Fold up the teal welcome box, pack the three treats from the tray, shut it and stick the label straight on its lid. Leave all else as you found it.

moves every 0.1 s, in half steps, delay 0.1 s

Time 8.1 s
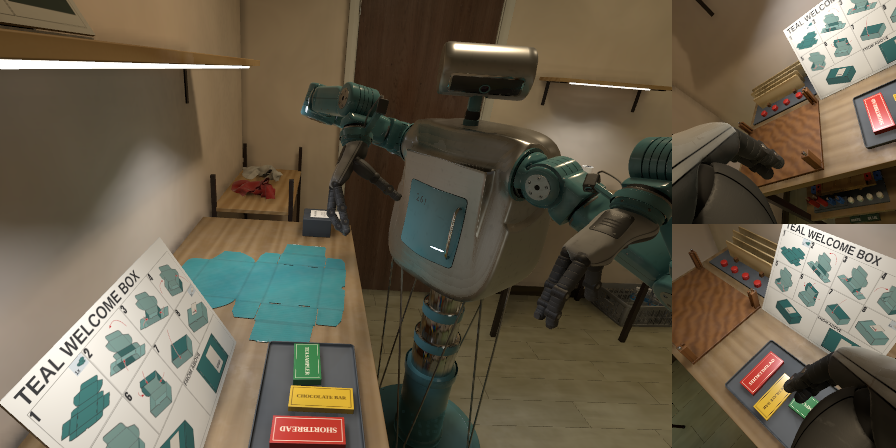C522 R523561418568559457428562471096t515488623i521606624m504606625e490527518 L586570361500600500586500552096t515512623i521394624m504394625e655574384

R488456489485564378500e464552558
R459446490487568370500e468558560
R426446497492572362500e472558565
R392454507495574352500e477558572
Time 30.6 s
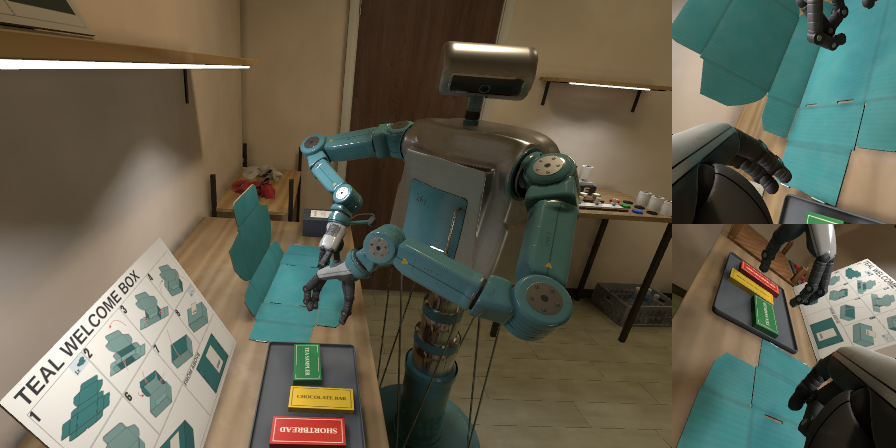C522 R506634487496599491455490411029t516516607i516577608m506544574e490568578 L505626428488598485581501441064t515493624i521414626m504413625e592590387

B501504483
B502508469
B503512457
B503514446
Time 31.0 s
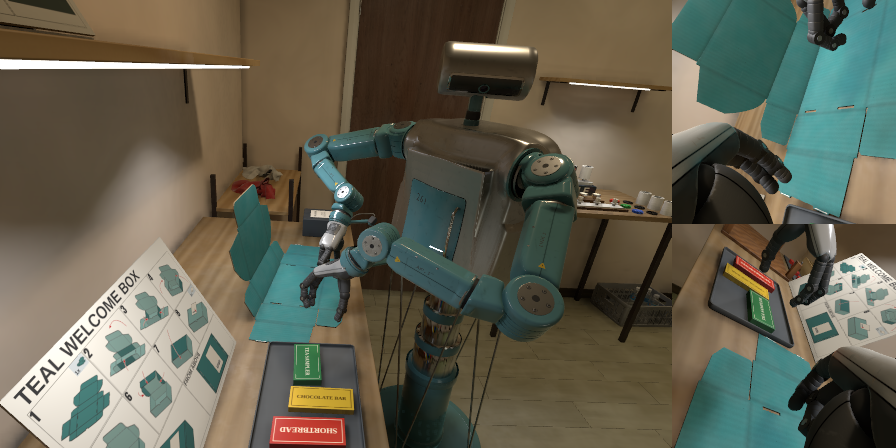C522 R505634491495599491449490415029t516516607i516577608m506544574e498568584 L501626432487598486577501436064t515493624i521414626m504413625e583590385

B504516438
B504518432
B505519428
B505519426
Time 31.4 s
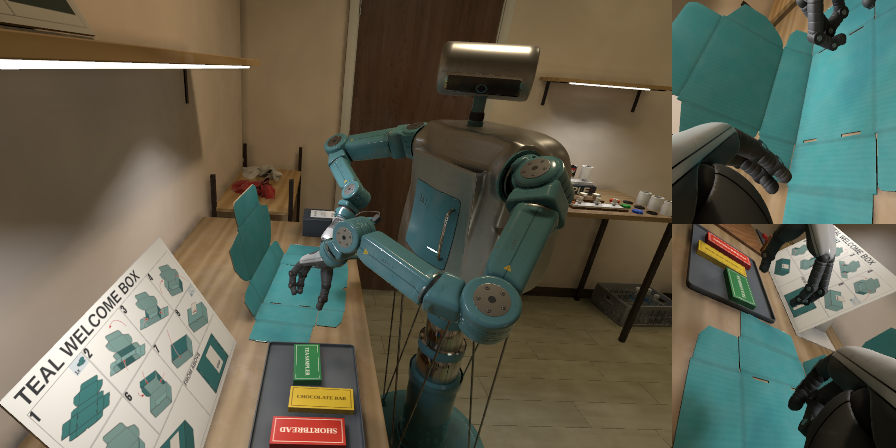C522 R507634502493599492433490426029t516516607i516577608m506544574e519568595 L491626445485598489563501422064t515493624i521414626m504413625e562590383

B505519427
B505518431
B504516437
B503514445
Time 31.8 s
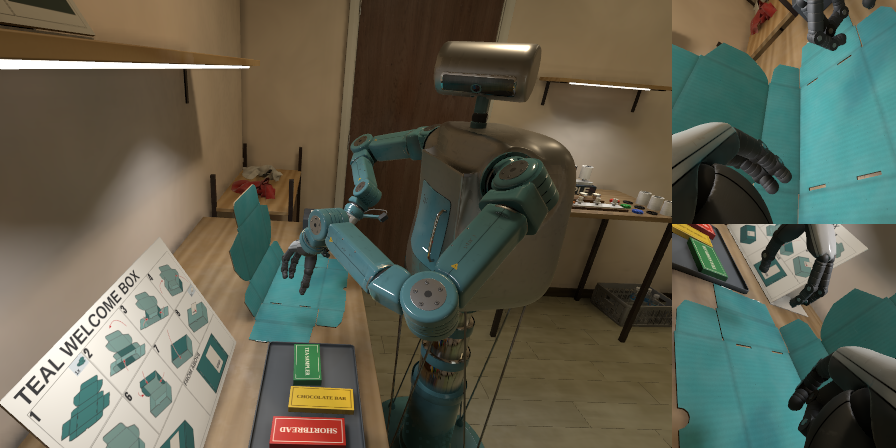C522 R511634513492599494419490443029t516516607i516577608m506544574e542568601 L483626461483598492544501410064t515493624i521414626m504413625e539590386

B503512455
B502509466
B501505479
B500502492
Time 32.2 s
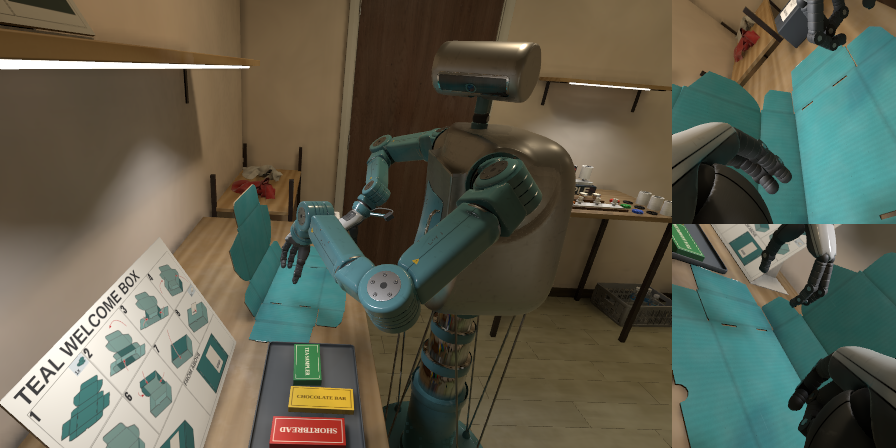C522 R515634519491599495412490454029t516516607i516577608m506544574e555568603 L480626472482598494532501405064t515493624i521414626m504413625e528590389

hold
hold
hold
hold
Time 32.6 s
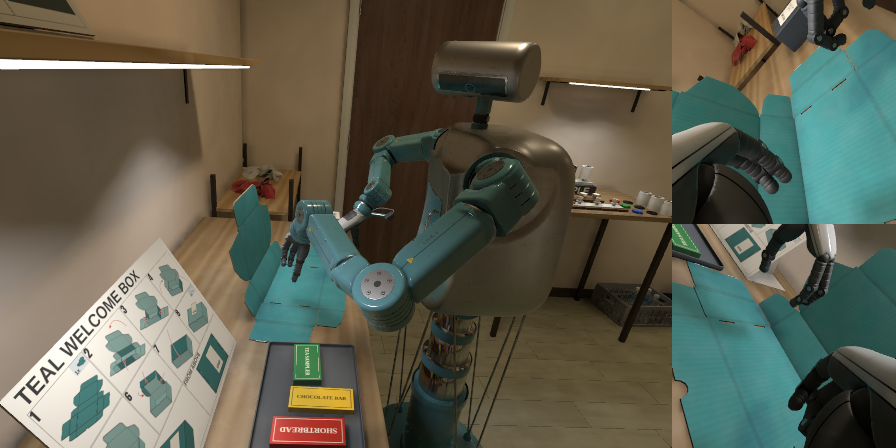C522 R515634520491599495412490454029t516516607i516577608m506544574e555568603 L480626472482598495532501405064t515493624i521414626m504413625e528590389

R510524475499504502500 L490528513t500502500i500497499m500498500
R518552453499506502500 L481558526t500508500i500492499m500492500
R516570452499506502500 L478572531t500510500i500490500m500491500
R512570468 L478570534
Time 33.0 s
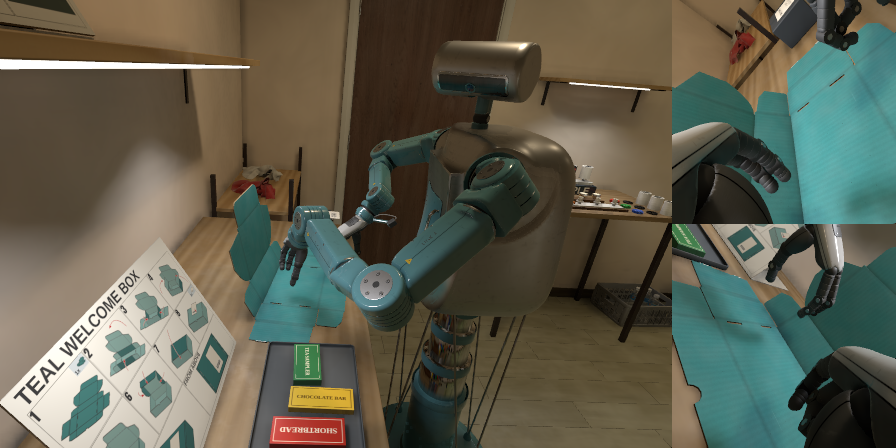C522 R517641514490599495411489456029t516516607i516577608m506544574e551578596 L478634476482598495532500405072t515497624i521409625m504409625e528594394

R509546484 L485568538t500504500
Re496508491 L489562540
R500502500 L492548526
L498534508
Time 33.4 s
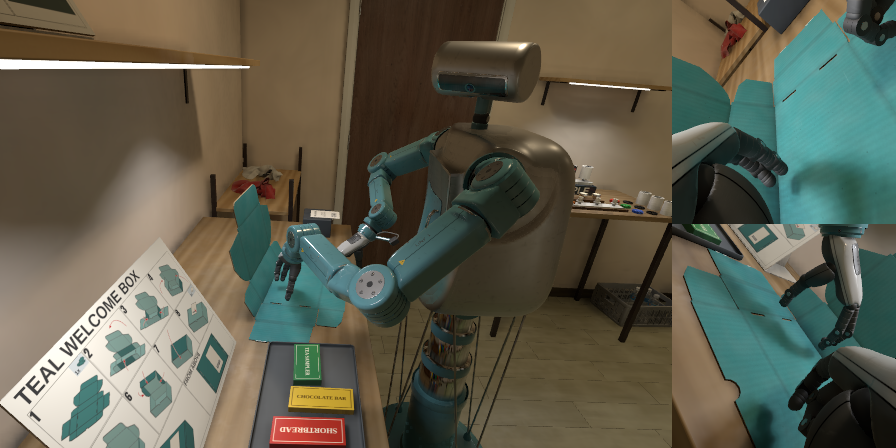C522 R518649511489599495410488457029t516516607i516577608m506544574e551582594 L475648483482598494531500405084t515503624i521404626m504404625e528598403

L500524500
R500500500 L501524498
L500526496
R497502501500500500500
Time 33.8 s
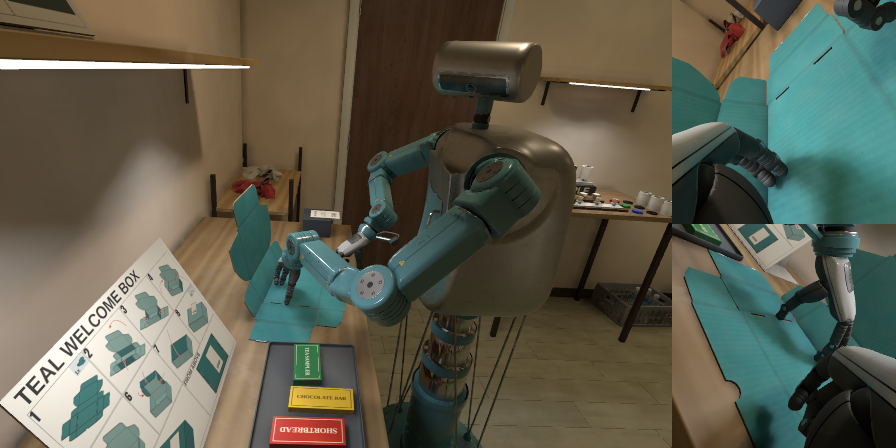C522 R519649510489599495410488457029t516516607i516577608m506544574e551582594 L475650485481598496531502405084t514504624i520405626m504404625e529599404

Lt501497501
hold
Li502498499
Lt502496501i502497499
R496500500
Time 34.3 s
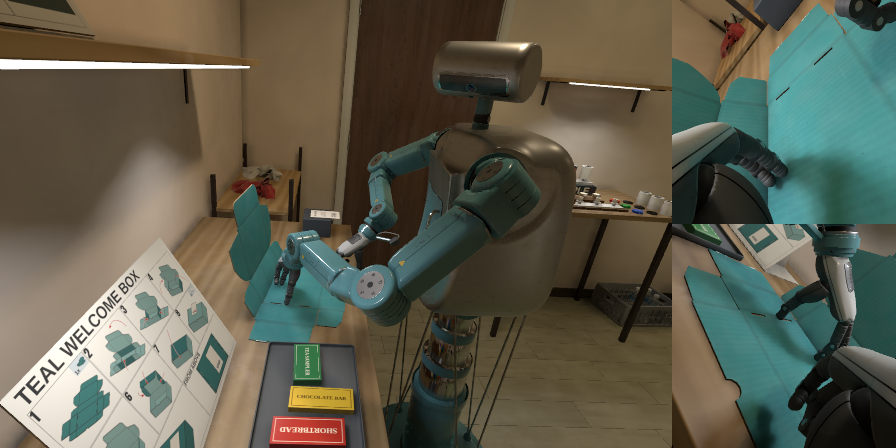C522 R519649510489599495410488457029t516516607i516577608m506544574e551582594 L474650485481598496532502405084t514504624i520405625m504404625e528599404

R494500499 L501526494498502499500
Lt502496501
Lt502495501i502497500
R497500501
hold
R495512501 Lt501494501i502497500
